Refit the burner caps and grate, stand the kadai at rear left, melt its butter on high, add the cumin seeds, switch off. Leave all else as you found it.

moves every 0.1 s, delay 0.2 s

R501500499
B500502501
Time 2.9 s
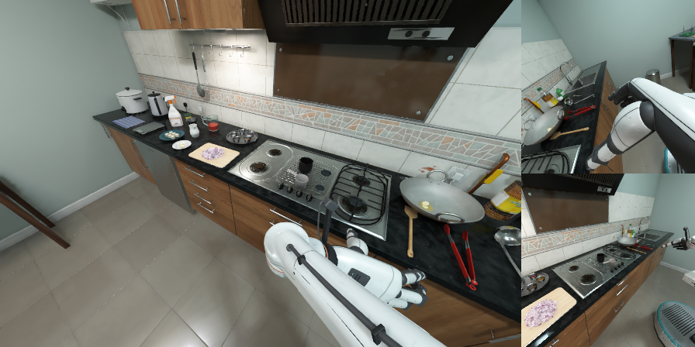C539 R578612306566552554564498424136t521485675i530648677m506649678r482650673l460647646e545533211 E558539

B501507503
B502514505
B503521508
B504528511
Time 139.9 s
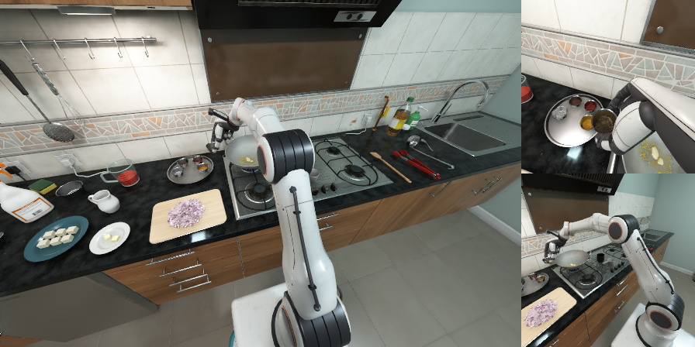C542 R441622444455588487473500596036t522527677i522604678m509564589r486561580l469560572e511553324 E484542

hold
hold
hold
hold
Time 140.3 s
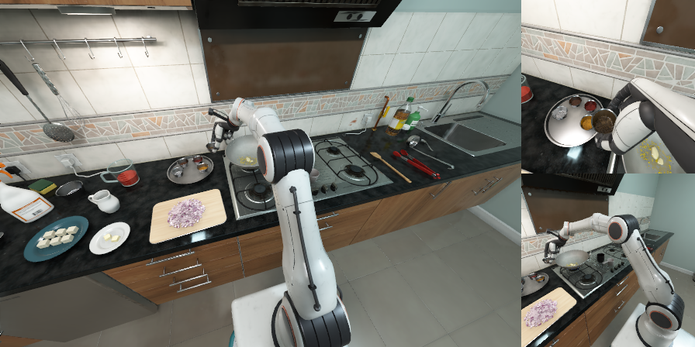C542 R441622444455588487473500596036t522527677i522604678m509564589r486561580l469560572e511553324 E484542

hold
hold
hold
hold
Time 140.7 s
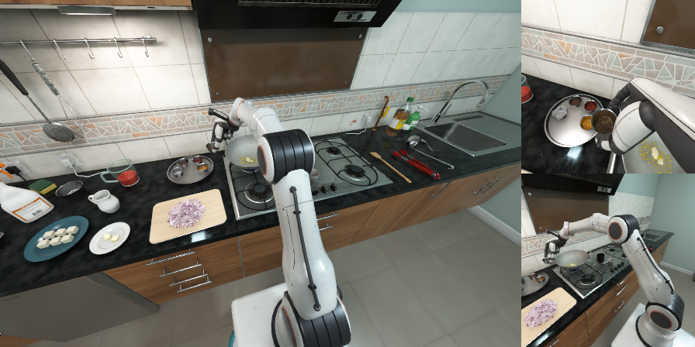C542 R441622444455588487473500596036t522527677i522604678m509564589r486561580l469560572e511553324 E484542

hold
hold
hold
hold
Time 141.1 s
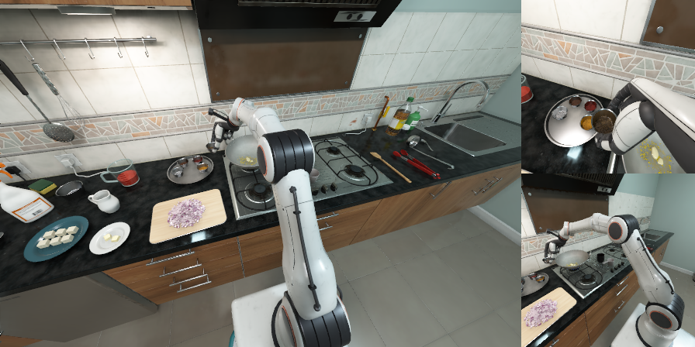C542 R441622444455588487473500596036t522527677i522604678m509564589r486561580l469560572e511553324 E484542

hold
hold
hold
hold
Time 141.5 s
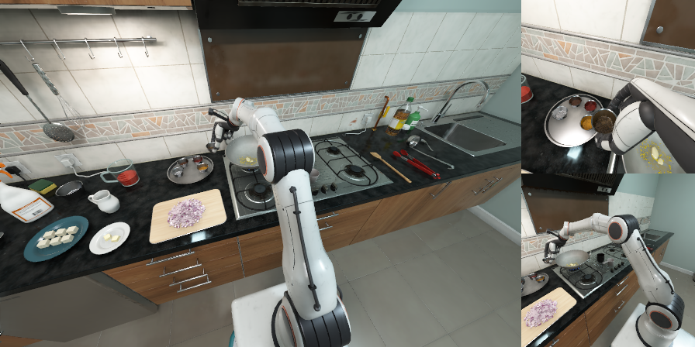C542 R441622444455588487473500596036t522527677i522604678m509564589r486561580l469560572e511553324 E484542

hold
hold
hold
hold
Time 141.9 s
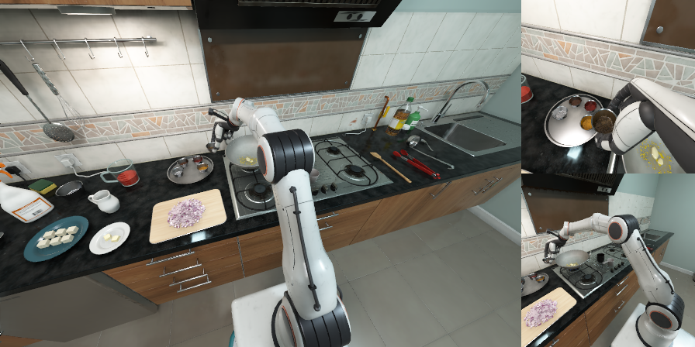C542 R441622444455588487473500596036t522527677i522604678m509564589r486561580l469560572e511553324 E484542

hold
hold
hold
hold
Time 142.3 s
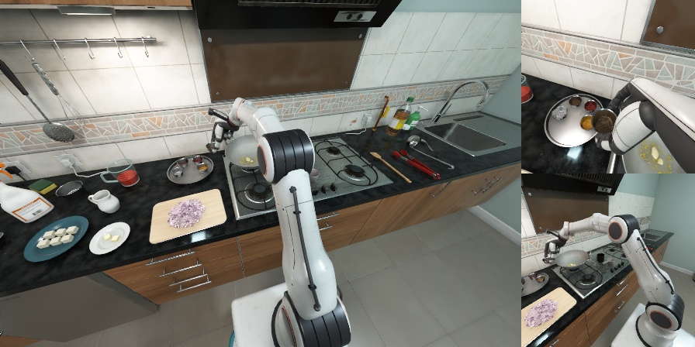C542 R441622444455588487473500596036t522527677i522604678m509564589r486561580l469560572e511553324 E484542

hold
hold
hold
hold
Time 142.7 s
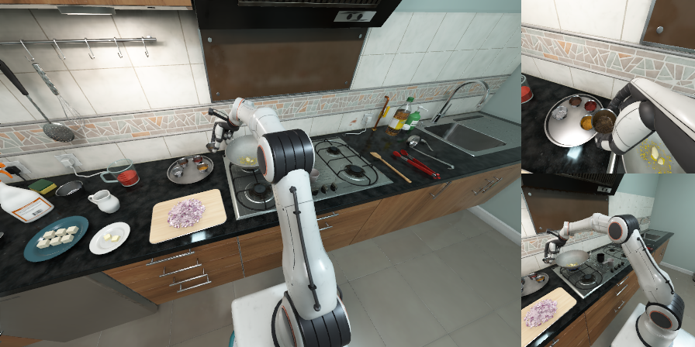C542 R441622444455588487473500596036t522527677i522604678m509564589r486561580l469560572e511553324 E484542

hold
hold
hold
hold
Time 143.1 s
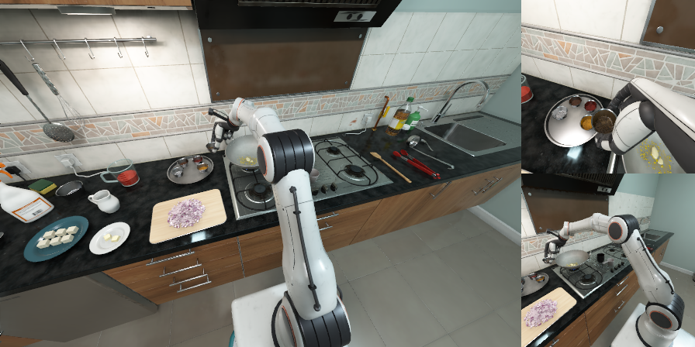C542 R441622444455588487473500596036t522527677i522604678m509564589r486561580l469560572e511553324 E484542

hold
hold
hold
hold
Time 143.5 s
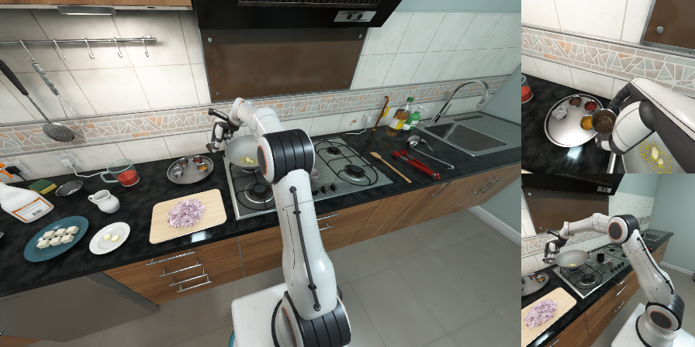C542 R441622444455588487473500596036t522527677i522604678m509564589r486561580l469560572e511553324 E484542

hold
hold
hold
hold
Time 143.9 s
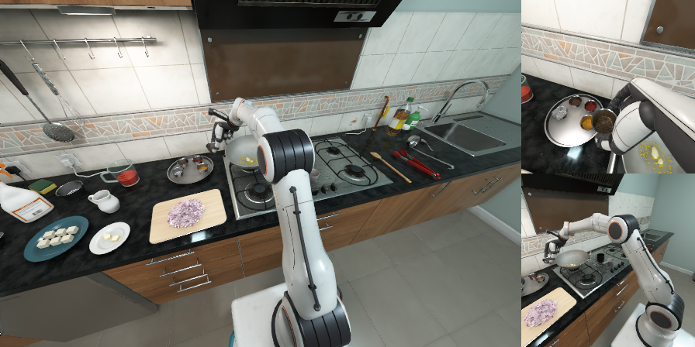C542 R441622444455588487473500596036t522527677i522604678m509564589r486561580l469560572e511553324 E484542

hold
hold
hold
hold
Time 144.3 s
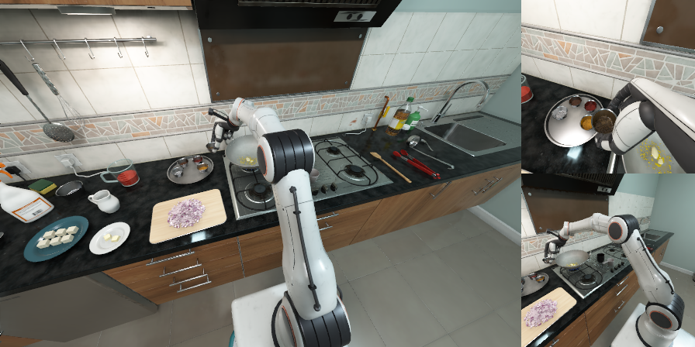C542 R441622444455588487473500596036t522527677i522604678m509564589r486561580l469560572e511553324 E484542

hold
hold
hold
hold
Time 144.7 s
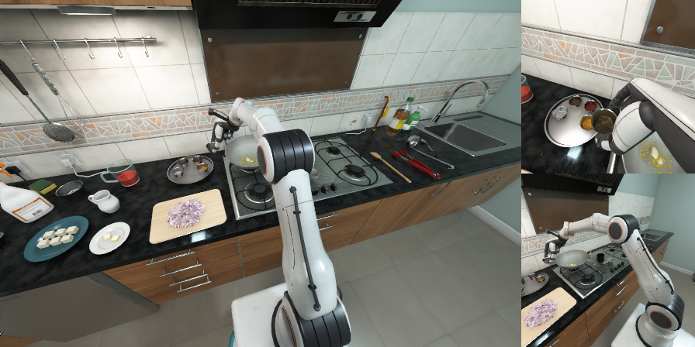C542 R441622444455588487473500596036t522527677i522604678m509564589r486561580l469560572e511553324 E484542

hold
hold
hold
hold
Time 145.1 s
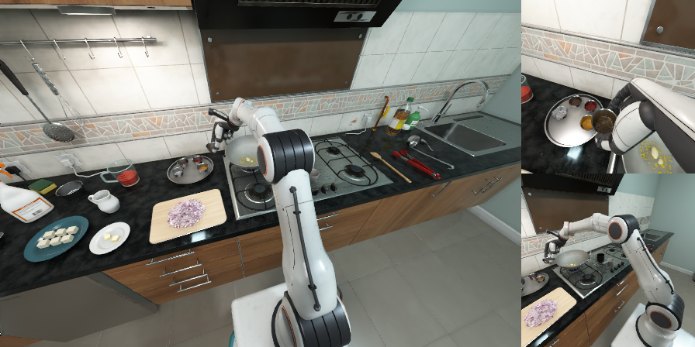C542 R441622444455588487473500596036t522527677i522604678m509564589r486561580l469560572e511553324 E484542

hold
hold
hold
hold
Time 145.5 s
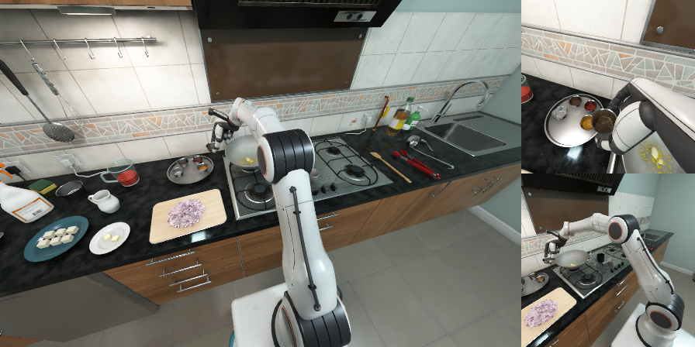C542 R441622444455588487473500596036t522527677i522604678m509564589r486561580l469560572e511553324 E484542

hold
hold
hold
hold
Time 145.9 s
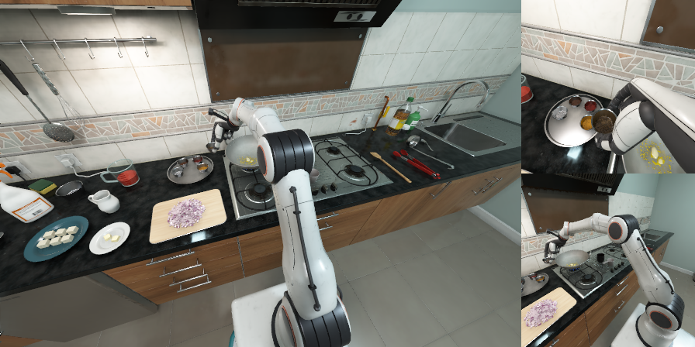C542 R441622444455588487473500596036t522527677i522604678m509564589r486561580l469560572e511553324 E484542

hold
hold
hold
hold
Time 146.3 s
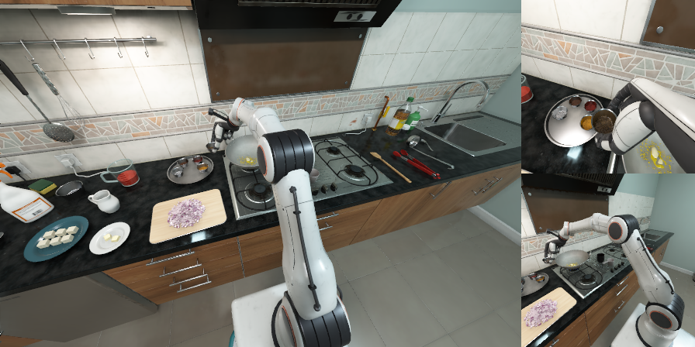C542 R441622444455588487473500596036t522527677i522604678m509564589r486561580l469560572e511553324 E484542

hold
hold
hold
hold
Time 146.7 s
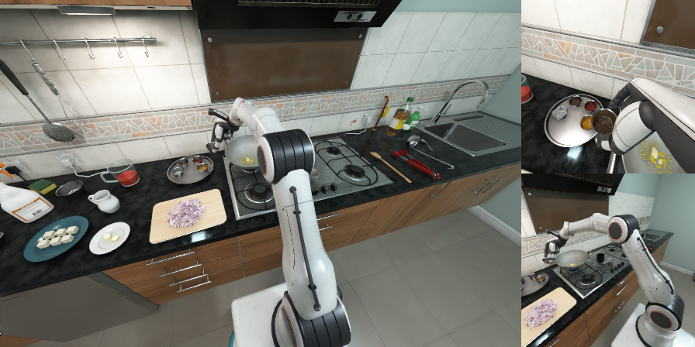C542 R441622444455588487473500596036t522527677i522604678m509564589r486561580l469560572e511553324 E484542

hold
hold
hold
hold
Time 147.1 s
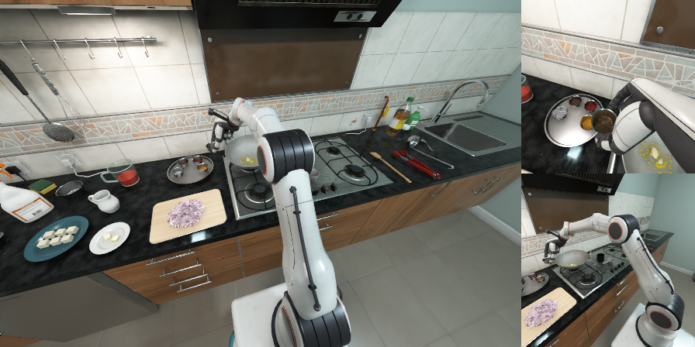C542 R441622444455588487473500596036t522527677i522604678m509564589r486561580l469560572e511553324 E484542

hold
hold
hold
hold
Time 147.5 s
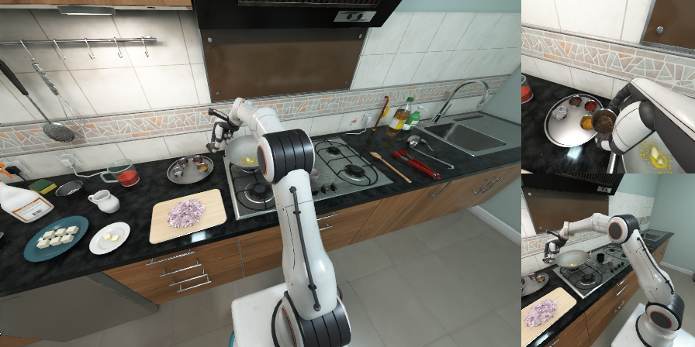C542 R441622444455588487473500596036t522527677i522604678m509564589r486561580l469560572e511553324 E484542

hold
hold
hold
hold
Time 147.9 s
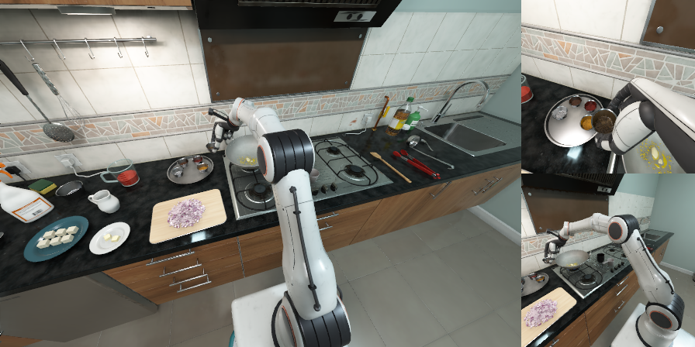C542 R441622444455588487473500596036t522527677i522604678m509564589r486561580l469560572e511553324 E484542

hold
hold
hold
hold
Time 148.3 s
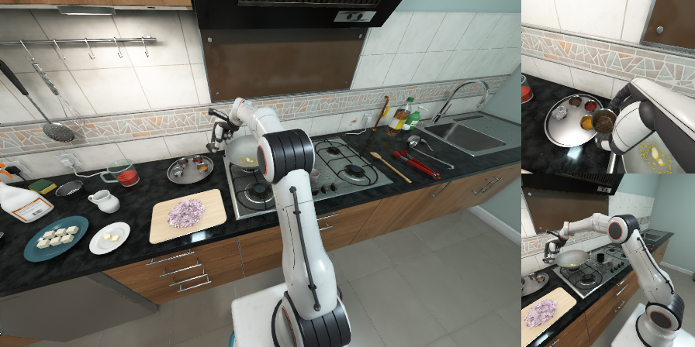C542 R441622444455588487473500596036t522527677i522604678m509564589r486561580l469560572e511553324 E484542

hold
hold
hold
hold
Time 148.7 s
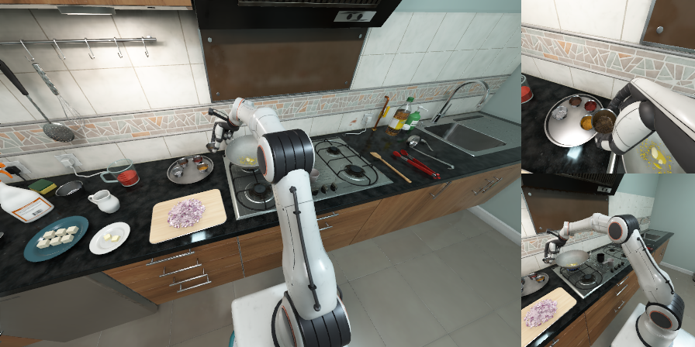C542 R441622444455588487473500596036t522527677i522604678m509564589r486561580l469560572e511553324 E484542

hold
hold
hold
hold
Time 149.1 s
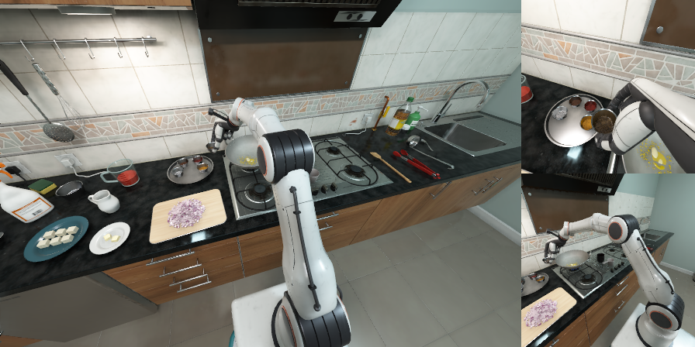C542 R441622444455588487473500596036t522527677i522604678m509564589r486561580l469560572e511553324 E484542

hold
hold
hold
hold
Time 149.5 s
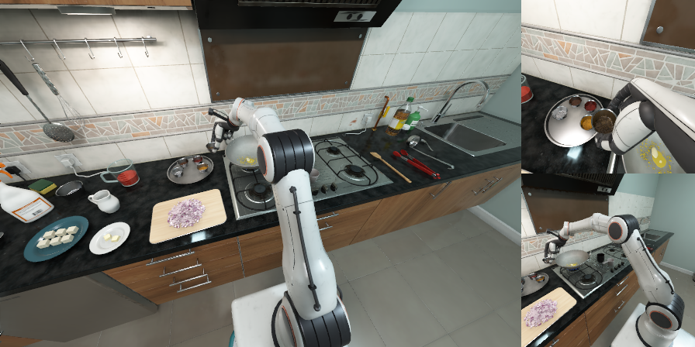C542 R441622444455588487473500596036t522527677i522604678m509564589r486561580l469560572e511553324 E484542

hold
hold
hold
hold
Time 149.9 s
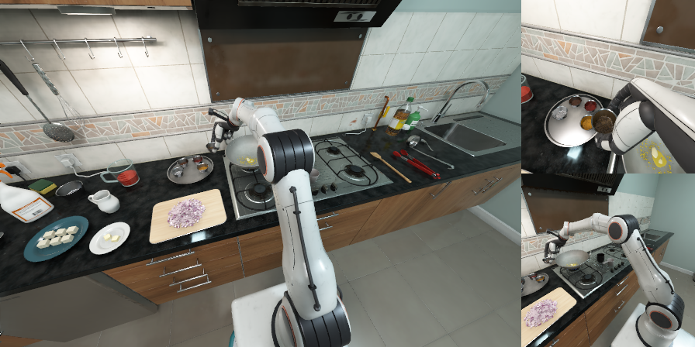C542 R441622444455588487473500596036t522527677i522604678m509564589r486561580l469560572e511553324 E484542

hold
hold
hold
hold
